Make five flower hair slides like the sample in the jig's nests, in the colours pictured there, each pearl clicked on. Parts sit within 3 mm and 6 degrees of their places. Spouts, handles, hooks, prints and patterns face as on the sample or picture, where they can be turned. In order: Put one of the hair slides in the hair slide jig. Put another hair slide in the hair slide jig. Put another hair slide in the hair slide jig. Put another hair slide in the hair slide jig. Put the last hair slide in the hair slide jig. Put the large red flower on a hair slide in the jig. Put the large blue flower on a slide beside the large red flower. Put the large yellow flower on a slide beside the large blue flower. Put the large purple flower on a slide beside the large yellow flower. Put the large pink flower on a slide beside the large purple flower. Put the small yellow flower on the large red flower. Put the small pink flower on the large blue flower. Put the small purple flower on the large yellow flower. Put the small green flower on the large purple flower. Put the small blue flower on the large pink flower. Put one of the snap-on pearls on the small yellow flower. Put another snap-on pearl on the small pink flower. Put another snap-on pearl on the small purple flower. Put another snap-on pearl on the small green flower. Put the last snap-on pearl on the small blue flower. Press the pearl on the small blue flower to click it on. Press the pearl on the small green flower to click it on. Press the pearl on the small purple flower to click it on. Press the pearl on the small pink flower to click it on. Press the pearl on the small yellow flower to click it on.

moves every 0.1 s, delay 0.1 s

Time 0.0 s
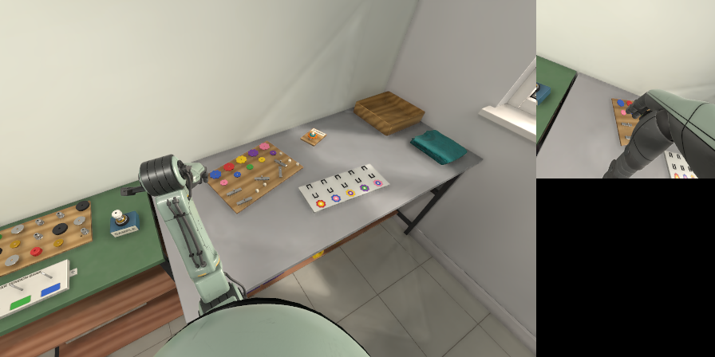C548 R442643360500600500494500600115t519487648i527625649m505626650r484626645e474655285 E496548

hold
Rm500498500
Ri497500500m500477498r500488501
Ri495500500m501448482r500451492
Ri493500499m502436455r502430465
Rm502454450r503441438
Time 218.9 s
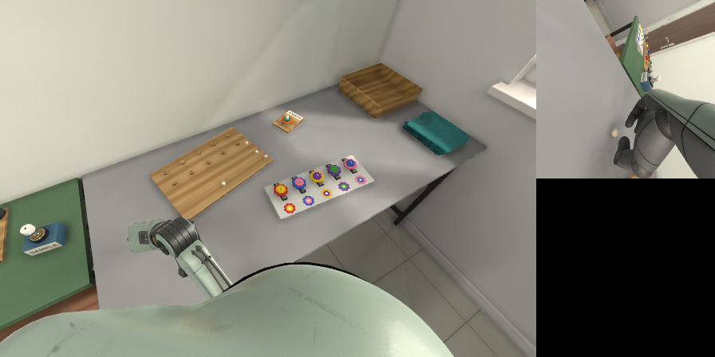C554 R414678324489582557402500482010t522536629i523578631m507552590r487548580e502666246 E524554

R500504499511493503500
R501503499508495502500
R501502500505496502500
R501502500503498501500
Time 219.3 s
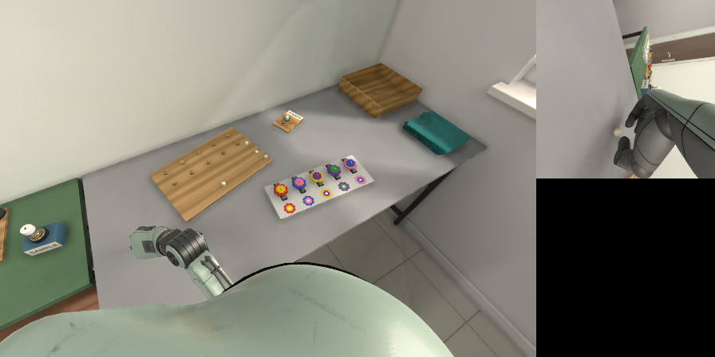C554 R414679324481572567404500472010t522536629i523578631m507552590r487548580e508666240 E524554

R500501500502499501500
hold
R500504500
R500508500
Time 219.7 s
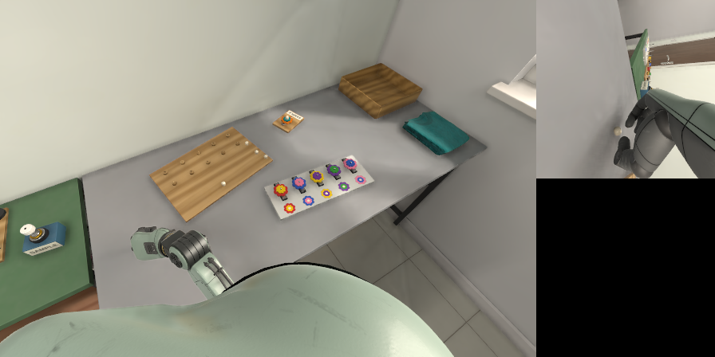C554 R414679324478570568405500470010t522536629i523578631m507552590r487548580e509665239 E524554

R500508500
R500506499
R500505499
R500503500t500502500i500498500
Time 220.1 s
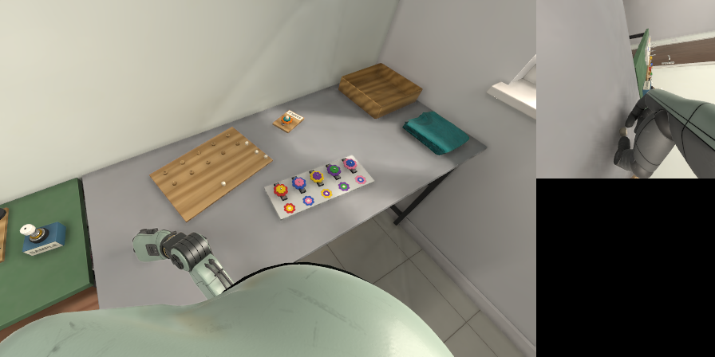C554 R414683324479570568405500470010t522536629i523578631m507552590r487548580e510665238 E524554

Rt500505500i500495500
hold
R500500500i501495500
Ri501495500
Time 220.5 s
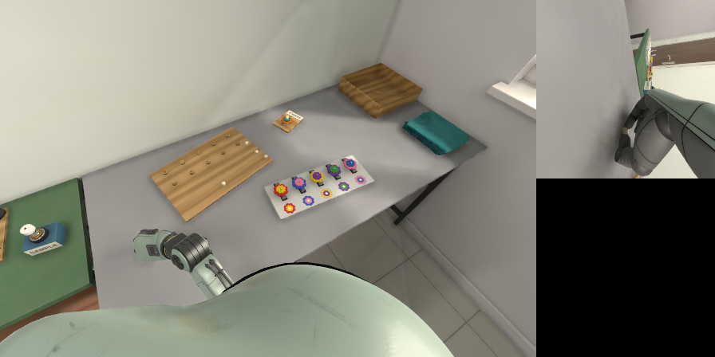C554 R414683324478570568405500470004t522540629i524573631m507552590r487548580e510665238 E524554

Ri501495500
Rt500498500i500499500
Rt500500499i500498498m500500499r500500499
Rt501503498i501497497m501499496r500500496
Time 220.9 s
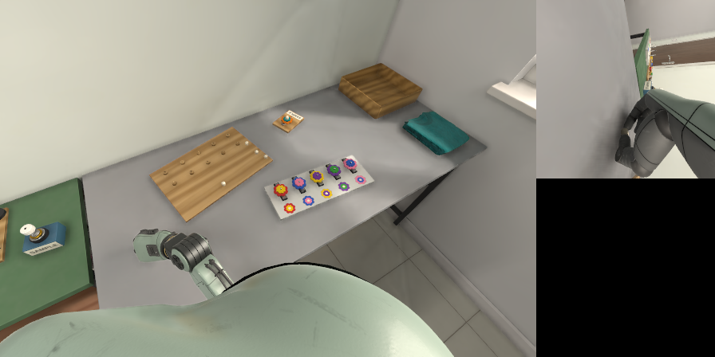C554 R414683324478570568405500470003t522539629i524570631m507552590r487548580e510665238 E524554

Rt501505498i501496498
Rt501506498i501495499m500500496r500500496
Rm500500496r500500497
Ri500495498m500500496r500500497
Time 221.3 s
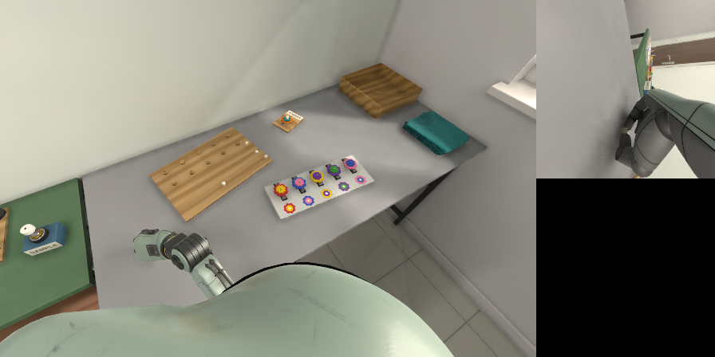C554 R414683324478570568405500470000t522541628i525569630m508552585r487548575e510665238 E524554

Rm500500496r500500497
Rt501505498m500500496r500501497
Rt501504499m500500496r500501497
Rt500502499i500498499m500501497r500501497
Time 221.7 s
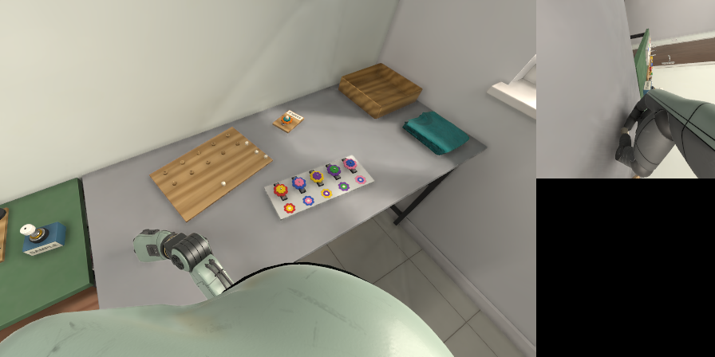C554 R414683324478570568405500470000t522541628i524569630m508552580r487549571e510665238 E524554

R500501500m500502499r500502499
Rm500501501r500501501
Rm500500502
hold
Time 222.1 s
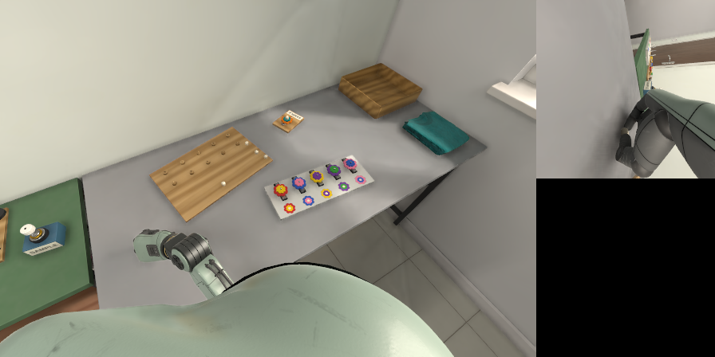C554 R414683324478570568405500470001t522541628i524569631m508553578r487551570e510665238 E524554

hold
R500499500
R500498500499500499500t501503500i501496499
R499497501494503498500i500497499
R499497501488506497500t501502500
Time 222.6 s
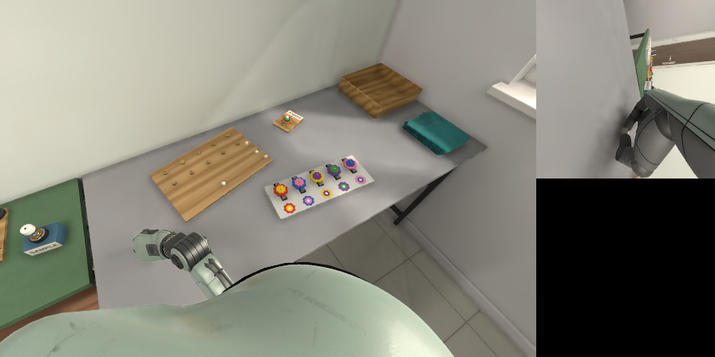C554 R414683324480571567404500471001t522541628i524569631m508553579r487551571e509665238 E524554

R500498501486507496500m500500501
R500499502485507496500
R500498501485506497500
R500498501485506497500t500504498
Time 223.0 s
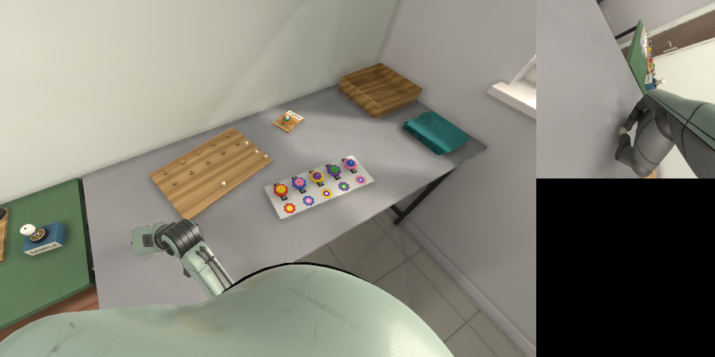C554 R414683324490585552402500481000t523541629i524568630m508553580r487551571e503666245 E524554

R499499501485507497500i500497499
R499500501485507498500m500500499
R500500501485507499500r500500499
R500499501485507499500m500501498
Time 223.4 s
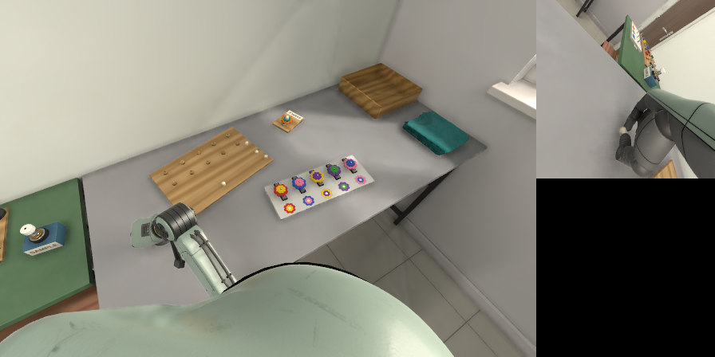C554 R414683323497595532400500491000t522542628i524568630m508553580r487551571e497665253 E524554

R500500502485507499500
R500501501485507499500r500500499
R500501501485506500500t501504499i501497499m500500499
R501500501485507501500t501505498r500501499
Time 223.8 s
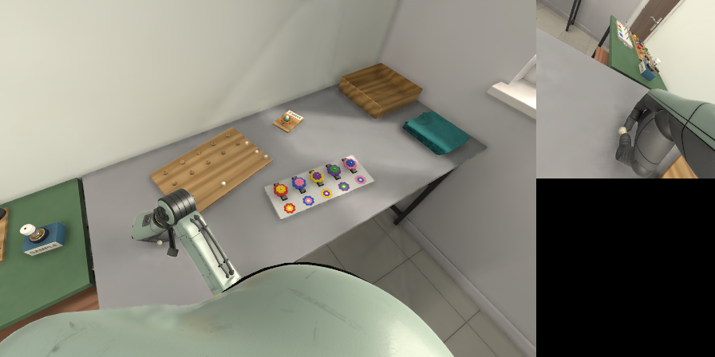C554 R415683323500600509400500502000t522542628i525568630m508554578r487551570e492663260 E524554

R501500501485507501500i501496498m500500499
R501501501485507501500m500500499r500501499
R500502501485507501500m500500499
R500501501486507502500t501505498m500500499r500500499
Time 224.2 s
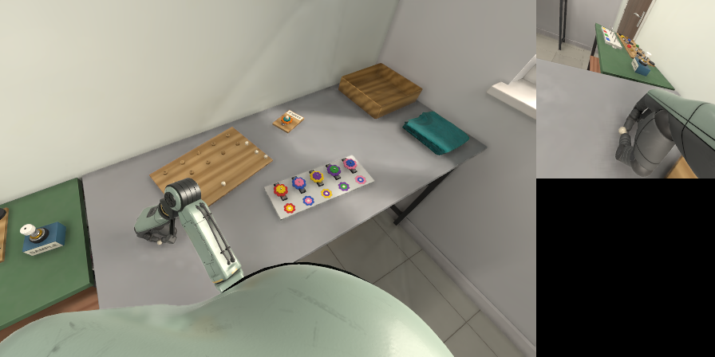C554 R415684322498599486401500512000t522542629i525568630m508554577r487552568e490662265 E524554

R500501501486506503500
R501503500486506503500
R501503500491504501500t501506497
R500502500t500504498i500496499
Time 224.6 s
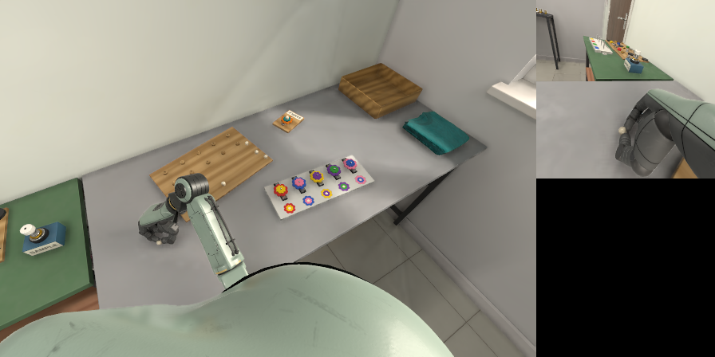C554 R415685322493594466402500521000t523542629i525568630m508554576r487552568e490661269 E524554

Rt500501500i500499500
R500500500t500499500i500501500
hold
Rt500499500i500501500
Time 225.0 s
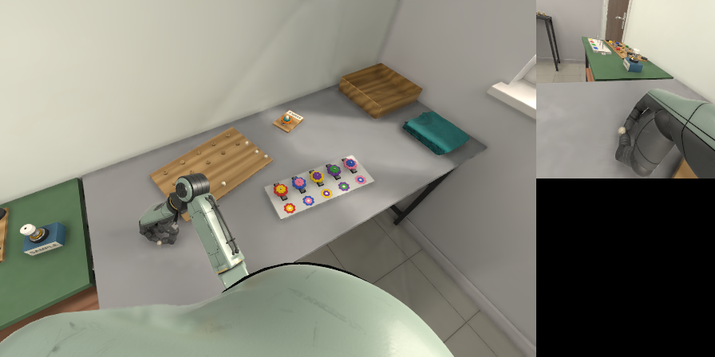C554 R415685322493594466402500522001t522541629i525568631m508554576r487551568e490661269 E524554

Rt500499500i500501500
Rt500497500i500503500
Rt500494500i499508500m500499504r500499503
Rt500495500m500499508r500498507
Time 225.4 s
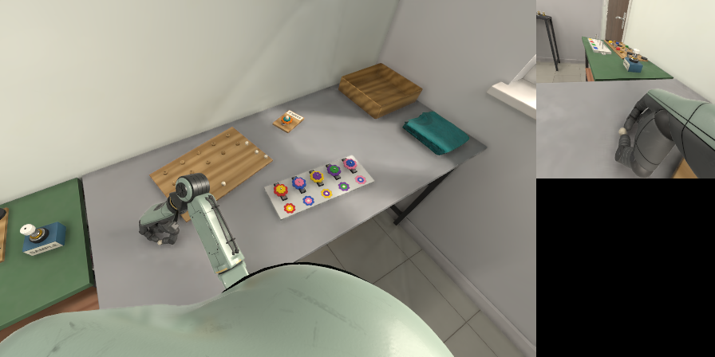C554 R415685322493594466402500522004t522539629i525571631m508554576r487551568e490661269 E524554

Rt500498500m500498509r500497508
Rm500500507r500498507
R500495500m500500505r500499505
R500490500
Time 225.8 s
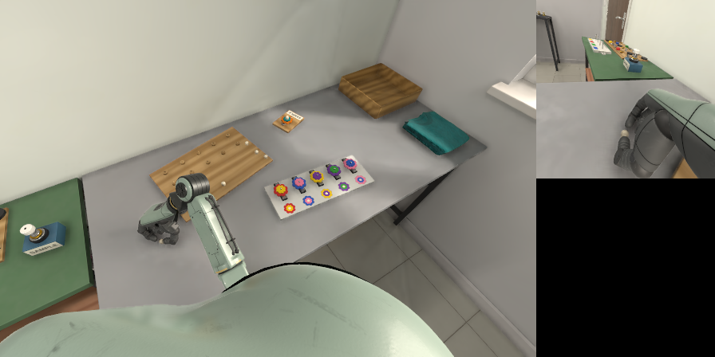C554 R415685322493594466402500522010t522536629i524577631m508552587r487548577e490661269 E524554

R500490499503500500500m500500502
R501493499506500499500r500500501
R502495499509500498500
R502495499512500497500
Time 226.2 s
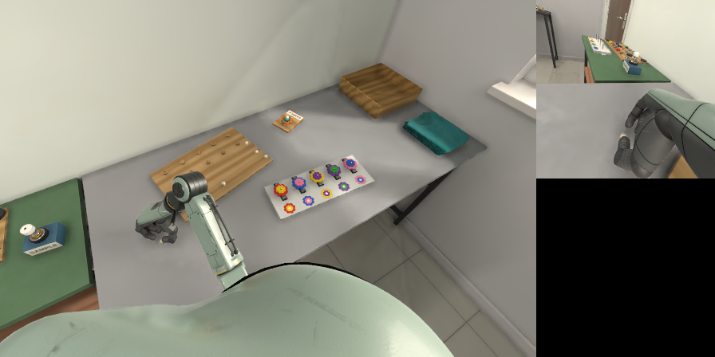C554 R415681322494596472402500522010t522536629i524577631m508552589r487548579e490661269 E524554

R503496499514500497500
R504497499514500497500
R503498500512500497500
R502500500509500498500
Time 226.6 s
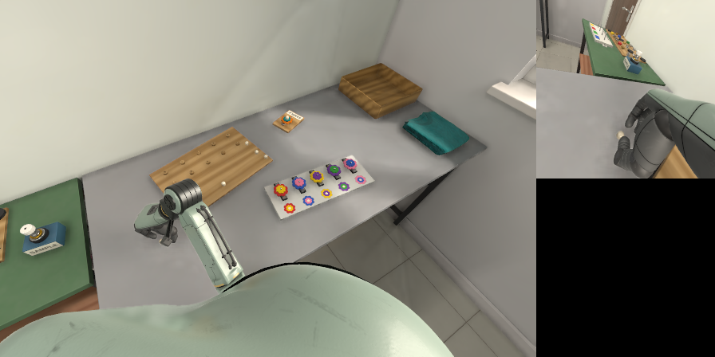C554 R417679322498600492402500522010t522536629i524577631m508552589r487548580e491663263 E524554

R502500500505500499500
R502500500503500499500
hold
R500500500501500500500
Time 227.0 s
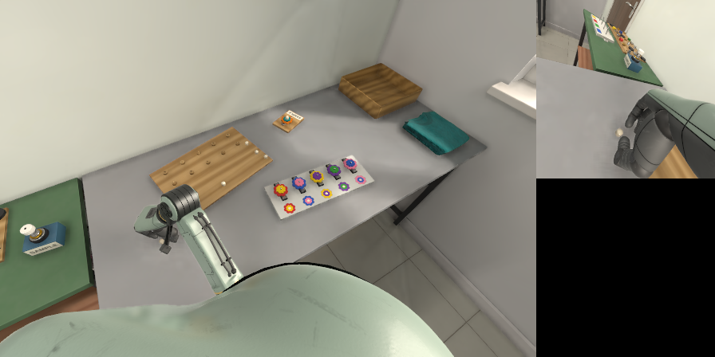C554 R417679323500600500402500522010t522536629i524577631m508552589r487548580e492663260 E524554

hold
hold
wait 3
R497502499
R494505498
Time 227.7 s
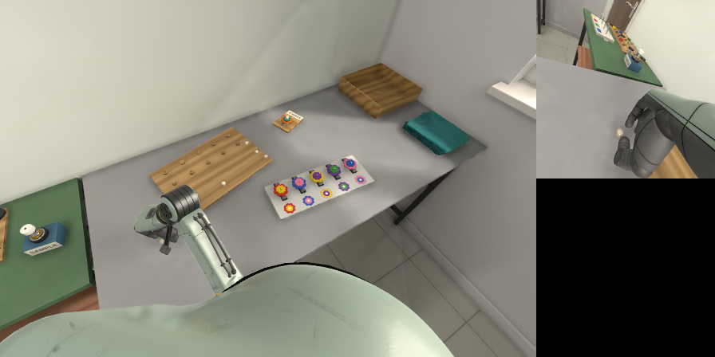C554 R417679323500600500402500522010t522536629i524577631m508552589r487548580e492663260 E524554

R495506498
R497506499
R498506500
R499506500
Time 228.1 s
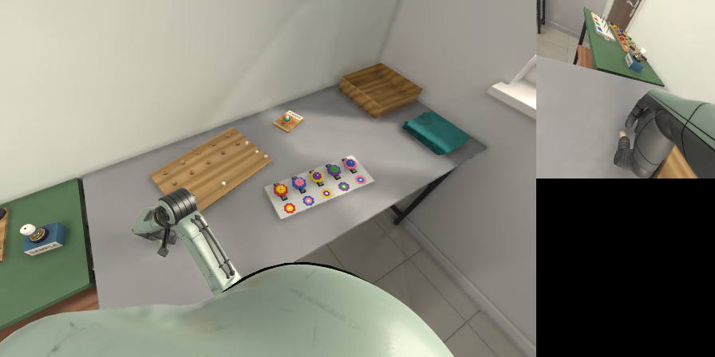C554 R415682322500600500402500522010t522536629i524577631m508552589r487548580e492663260 E524554

R500505500
R500503500
R500502500
hold
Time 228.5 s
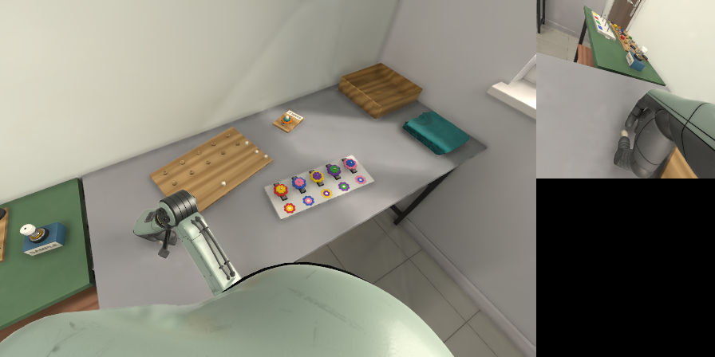C554 R415684322500600500402500522010t522536629i524577631m508552589r487548580e493664259 E524554

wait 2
Rt500503500i500496500
Rt500505500i500495500
Rt500504500i501495500
Ri501494500
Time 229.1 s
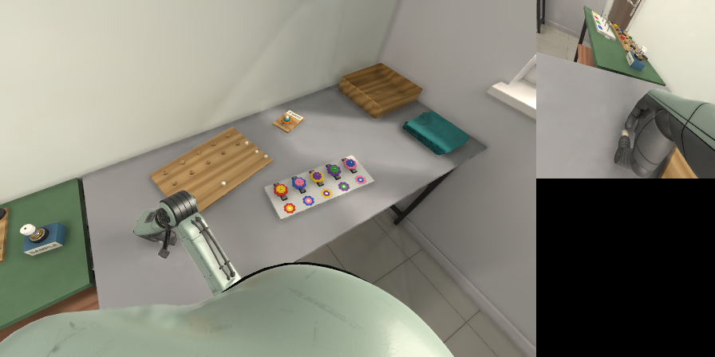C554 R415684322500600500402500522006t522538629i524574631m508552589r487548580e493664259 E524554

Rt500501500i501495500
Rt500501500i501495500
Rt500499499i500499499
Rt500502498i500498498m500500499r500500499
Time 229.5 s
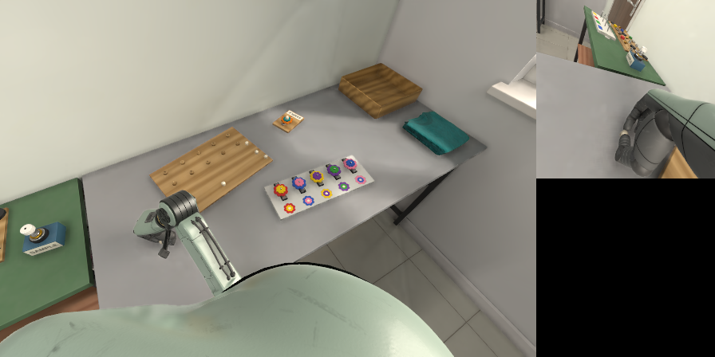C554 R415684322500600500402500522001t522540629i525569631m508552589r487548580e493664259 E524554

R501498500i500498498m500500497r500500497
R501493500t500504499i500496499m500500496r500500496
R500492500t501505499m500500496r500500496
Rt501505498i501495498m500500496r500500496
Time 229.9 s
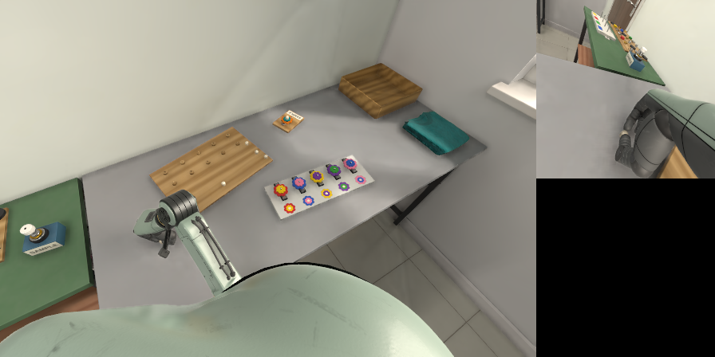C554 R415683322500600500402500522001t522540628i524568631m508552586r487548577e493664259 E524554

Rt501507497i501494497m500500496r500500497
Ri501493496m500500496r500501497
Rm500500496r500501497
R502496501t500505498i501495497m500500496r500501497
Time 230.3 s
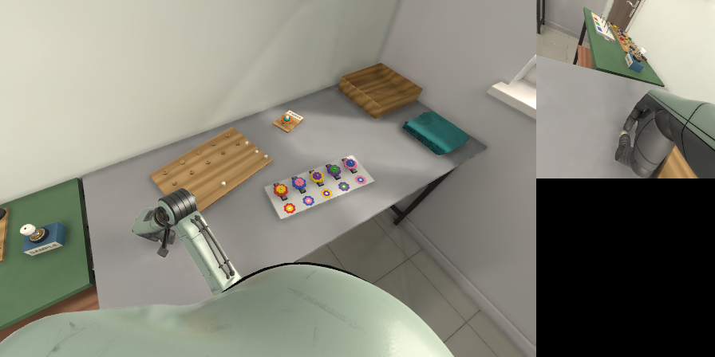C554 R415682322500600500402500522001t523540629i524568631m508552581r487548573e492663259 E524554

R505489502t500503499i501496499m500501498r500501498
R512483506500501500500m500501500
R522482510499503500500i501496498m500501502r500501501
R533483516499505500500t500504498m500500502
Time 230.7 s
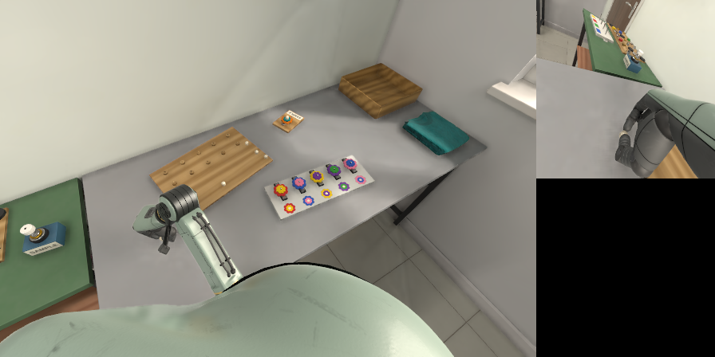C554 R418678323500600500403500523001t522540629i525568632m508553578r487550570e492663261 E524554

R542486520500507499500
R548489522500508499500t500505498i500495498m500500499
R550492523500508499500t501506497i501495497m500500498r500500499
R550494524500508499500i501494497m500501497r500501498
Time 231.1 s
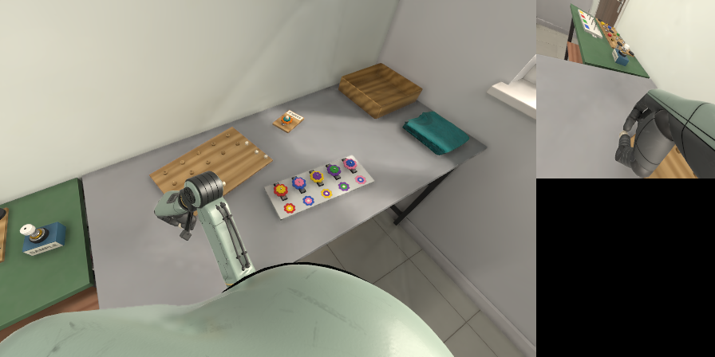C554 R435671331500600500405500532001t522540629i525568631m508553580r487551571e496663263 E524554

R550495524500508499500t501507497r500501497
R550497524500508499500i501493496
R551498524500508499500m500500499
R551499524500508499500
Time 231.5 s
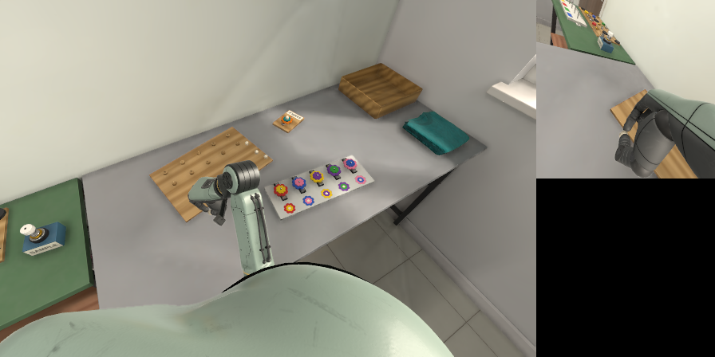C554 R457669342499600500410499543002t523540629i524568631m508554577r487552568e500663266 E524554

R551500524500508499500
R550501524500508499500
R550501524500509499500
R551502525500509499500
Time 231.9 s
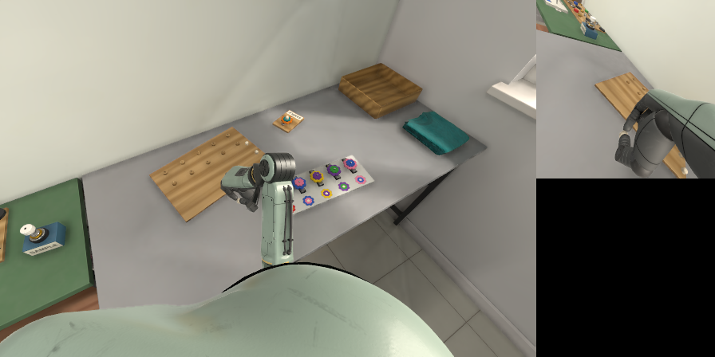C554 R479669352499600500416499554002t523540629i524568631m508554576r487552568e506662271 E524554

R551503524500508499500
R546503522501507499500
R540504520501507499500
R531504515500506499500
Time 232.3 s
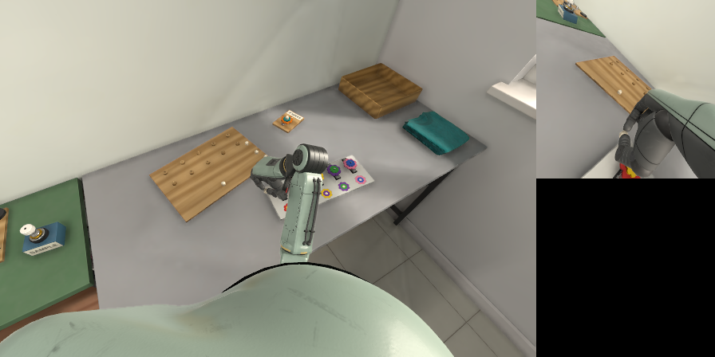C554 R499669361499600499422500563002t523540629i524568631m508554576r487552568e512660277 E524554

R523504511500504499500
R516504508i501494497
R510503505501502499500t500504498i501496497
R505502503i501496498m500500502r500499502
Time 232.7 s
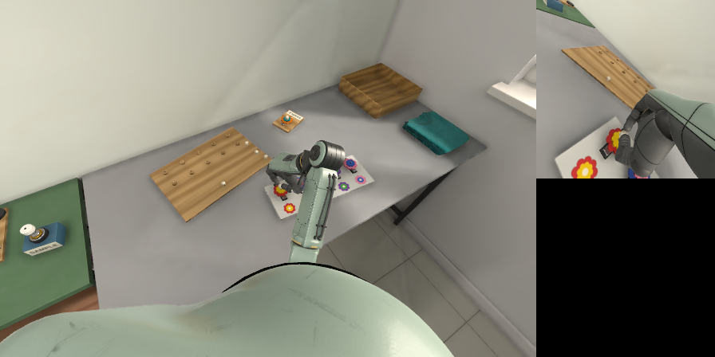C554 R512671367499600500427500568001t523540629i524568631m508554576r487552568e516658280 E524554

R502502501m500499503r500499503
R501501500500500500500m500499503
R500500500m500499502
hold
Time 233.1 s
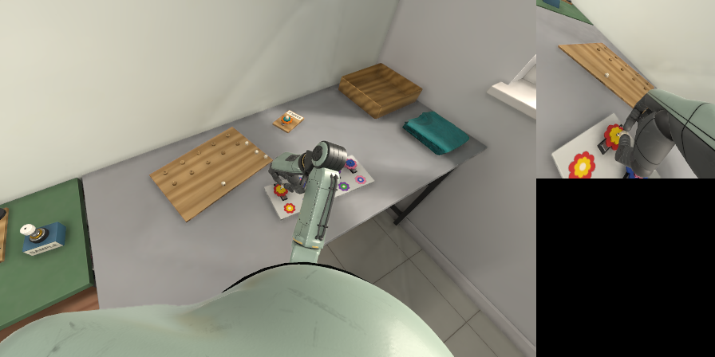C554 R514672368500600500428500569001t522540629i525568631m508553579r487551570e517658280 E524554

hold
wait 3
R497502500
R495503500
R495504499
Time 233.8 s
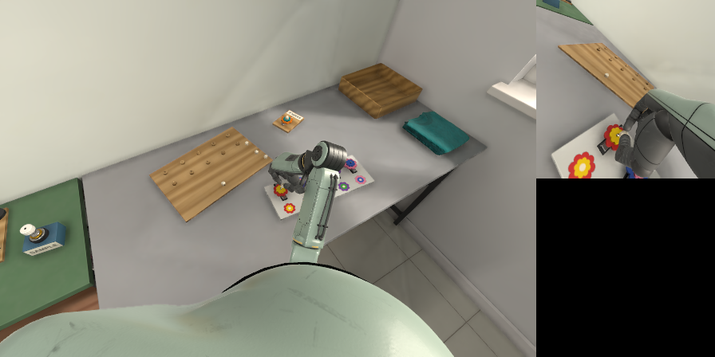C554 R513672368500600500428500569001t522540629i525568631m508553580r487551571e516658280 E524554

R497504499
R499504500
R500503500
R501504500
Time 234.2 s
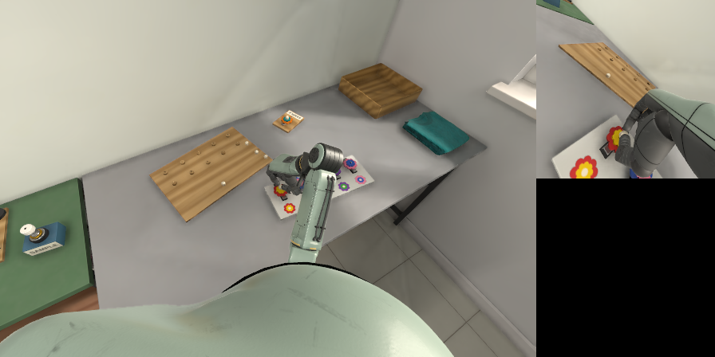C554 R511674368500600500428500569001t522540629i525568631m508553580r487551571e516659279 E524554

R501504500
R500504500
R500504500
hold
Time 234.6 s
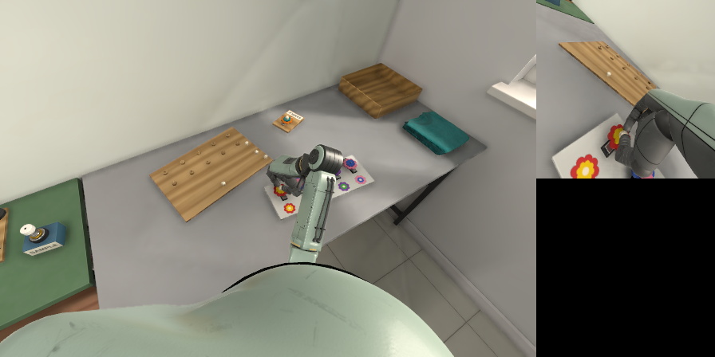C554 R512676368500600500428500569001t522540629i525568631m508553580r487551571e515659278 E524554

Rm500500501r500500501
Rt500505498i501495497m500501500r499500500
Rm500501498r500500499
R500500500t500506498i501494497m500501497r500501497
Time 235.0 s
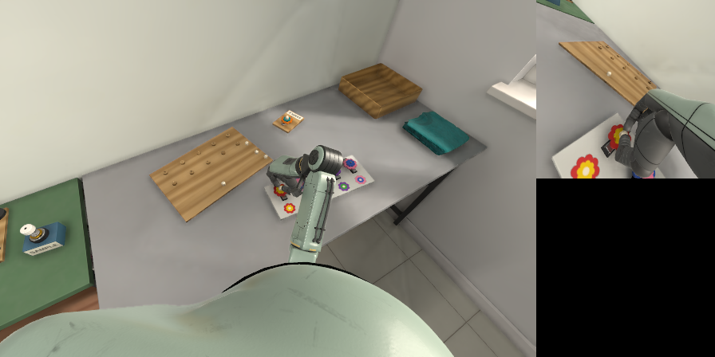C554 R512676368500600500428500569001t522540629i525568631m508553580r486551571e515659278 E524554

Rm500500497
Rm500500498
hold
Ri501495498
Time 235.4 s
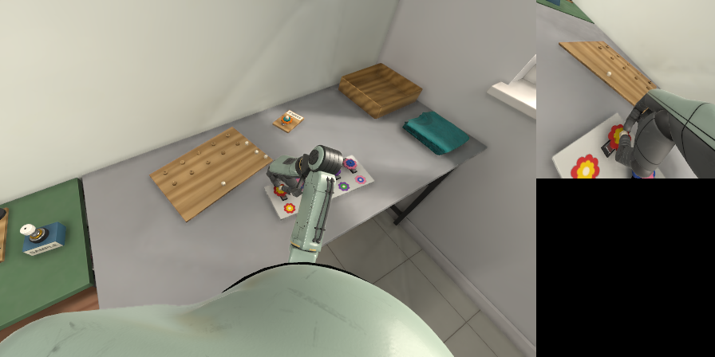C554 R512676368500600500428500569002t522540629i525568631m508554576r486551568e515659278 E524554

Rt500502499i500498499
Rt500499500i500500499
Ri500501500
Rt500499500
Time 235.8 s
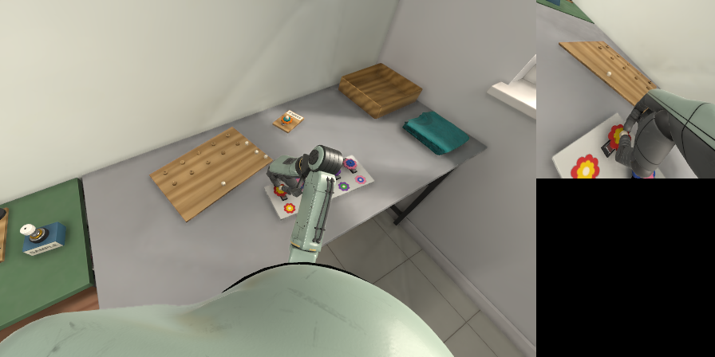C554 R512676368500600500428500569002t522539629i525568631m508554576r486551568e515659278 E524554

Rt500498500i500502500
Rt500497500i500503500
Rt500494500i499507500m500499503r500499502
Rt500496500i499507500m500499507r500498506
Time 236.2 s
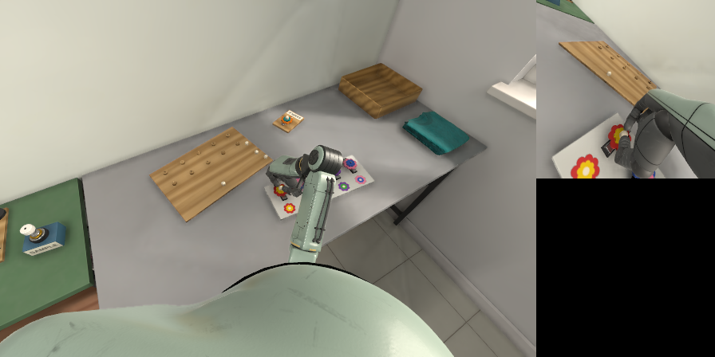C554 R512676368500600500428500569006t522537629i525571631m508554576r486551568e515659278 E524554

Rt500499500m500498509r500497508
Rm500500507r500498508
R500498500m499500506
R500496500r500500503
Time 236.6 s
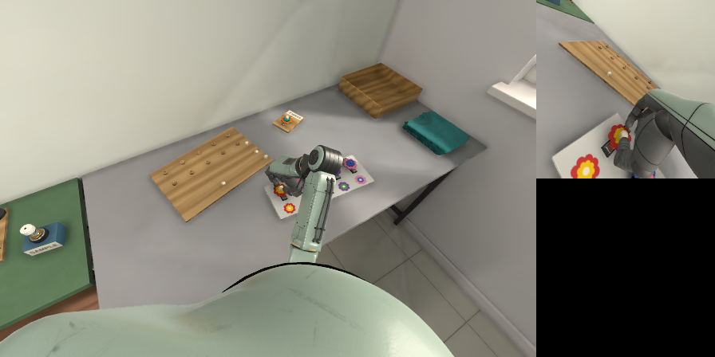C554 R512676368500600500428500569010t522535629i524577631m508552586r487548577e515659278 E524554

R500492500m500500503
R500489500r500500501
R497487500
R493487501
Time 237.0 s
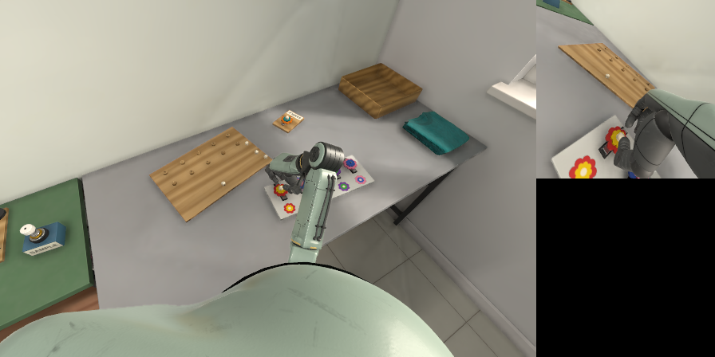C554 R512672368500600500428500569010t522535629i524577631m508552589r486548579e516658279 E524554

R484489502t501501500
R474492504
R464495505t500501500
R457499506
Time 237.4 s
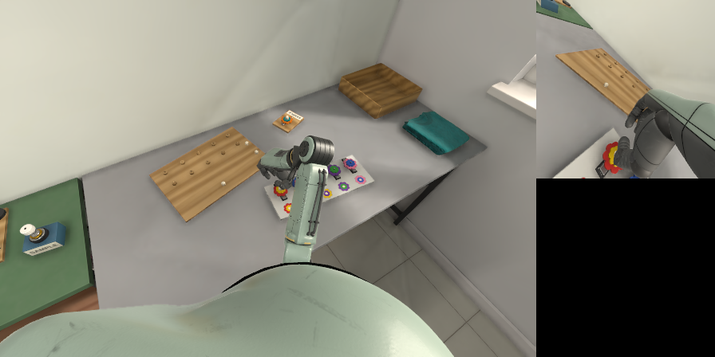C554 R503668369500600500428500569010t522536629i524577631m508552590r486548579e514658281 E524554

R454503506
R454506506
R455508506
R455509506
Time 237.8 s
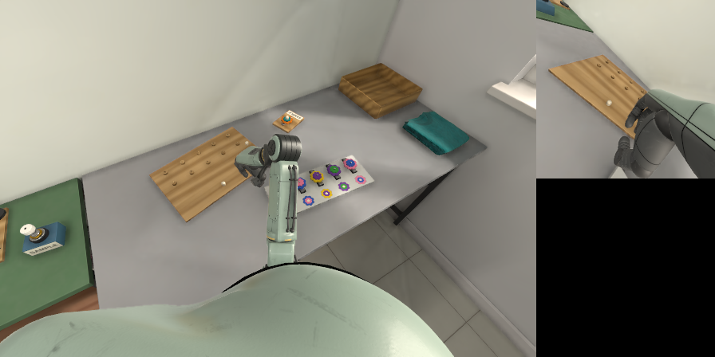C554 R483670372500600500428500569009t522536629i524577631m508552590r486548579e507658282 E524554

R460509506
R467509505
R475508503
R482507502
